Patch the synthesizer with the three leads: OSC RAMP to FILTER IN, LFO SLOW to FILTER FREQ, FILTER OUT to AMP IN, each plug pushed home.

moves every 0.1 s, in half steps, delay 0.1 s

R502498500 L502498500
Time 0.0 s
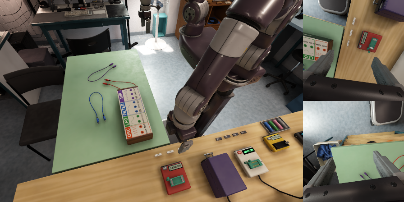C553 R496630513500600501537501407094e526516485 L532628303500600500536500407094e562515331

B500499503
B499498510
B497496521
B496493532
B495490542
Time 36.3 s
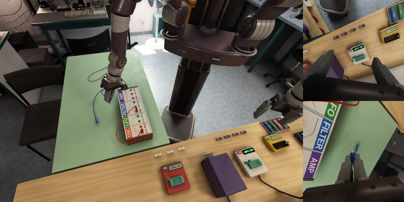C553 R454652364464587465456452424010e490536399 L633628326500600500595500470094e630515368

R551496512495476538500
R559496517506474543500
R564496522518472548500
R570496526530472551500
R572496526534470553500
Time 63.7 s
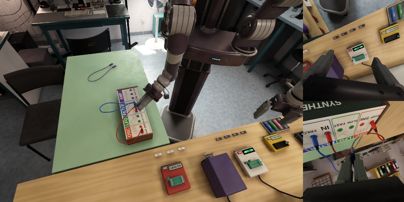C553 R494654353433549444556484418011e531555377 L633628326500600499595500470094e630515368

R518534481507486533500
R492528477505494516500
R476522478502498504500
R475514482
R483510490
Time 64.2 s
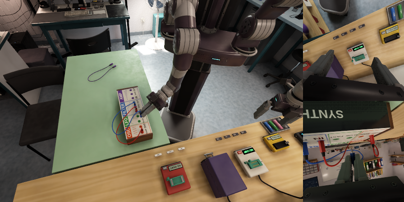C553 R495662347429537441564500423011e539571374 L633628326500600500595500470094e630515368

hold
hold
R500498502
hold
hold
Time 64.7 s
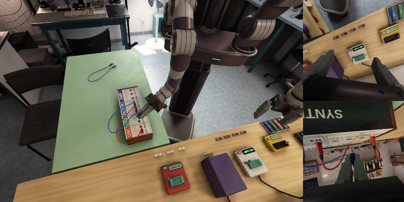C553 R494663346429538441564500423011e536572373 L633628326500600500595500470094e630515368

hold
R498498504
R498500504
hold
hold
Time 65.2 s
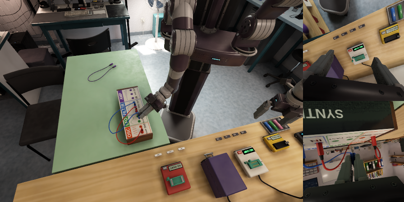C553 R494663346429538441564500423011e536572373 L633628326500600500595500470094e630515368

R498498502
hold
hold
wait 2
R500506502
R500514502
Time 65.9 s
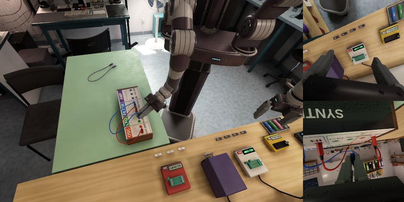C553 R493663346429538441564500423011e536572373 L633628326500600500595500470094e630515368

R498518502
R498516502
R498514502
R500510502
R500506504
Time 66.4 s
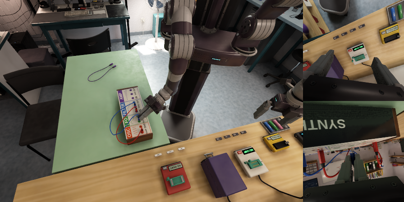C553 R493667346429538441564500423011e535577373 L633628326500600500595500470094e630515368

R500504502
hold
hold
hold
hold
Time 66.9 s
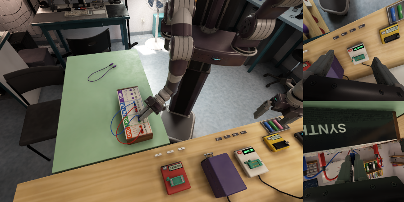C553 R493668346429538441564500423011e536578373 L633628326500600500595500470094e630515368

R500504502
R500508502
R500514504
R500516504
R500518504
R500522504
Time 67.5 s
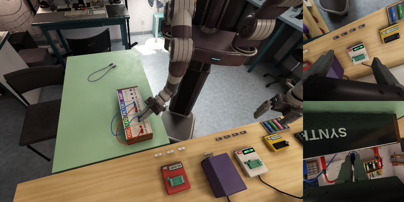C553 R493670346428536440564500423011e536581374 L633628326500600500595500470094e630515368

R500522504
R501520506
R501522506
hold
hold
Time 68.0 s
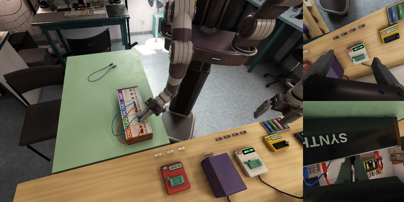C553 R494672346428534440564499423011e536584374 L633628326500600499595500470094e630515368

hold
R500510504
R500504504504498494510
R500504504504498494508
R500502504502500496500
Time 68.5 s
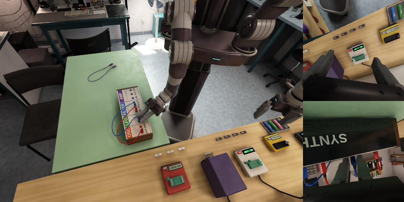C553 R494672346429536440564500423020e536583374 L633628326500600500595500470094e630515368

hold
R498502504
hold
hold
hold
R505498508
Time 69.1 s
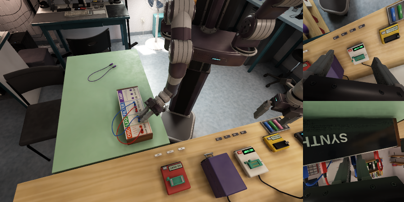C553 R494672346429537440564500423019e536582374 L633628326500600500595500470094e630515368

R511492515
R514478521506496499500
R514464525512492497500
R508448529518488496500
R495436530527484494509
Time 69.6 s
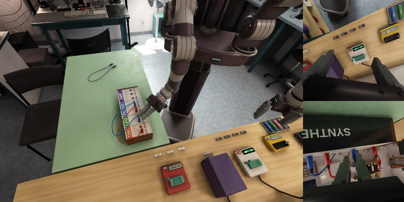C553 R497666351432542440567503426019e537572374 L633628326500600500595500470094e630515368

R483430533531480493500
R475428536533478489500
R464436549529482486500
R453450562525490486500
R441472577519500486500
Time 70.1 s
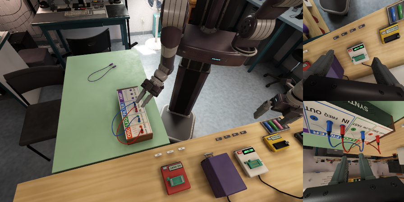C553 R492650359446562443579514440028e522547381 L633628326500600500595500470094e630515368

R434488589515508485500
R432498594511514487500
R430500594509518487500
R431502596513520487500
R429502598517522485500
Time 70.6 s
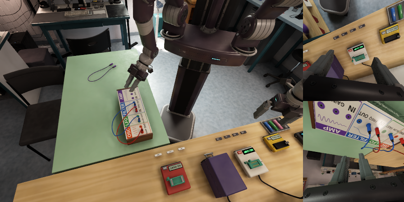C553 R476647381451575456576511436028e497535398 L633628326500600500595500470094e630515368

R429504606524524482500
R432506609528522478500
R438514611530518473500
R446524612529516466500
R454534614525514462500
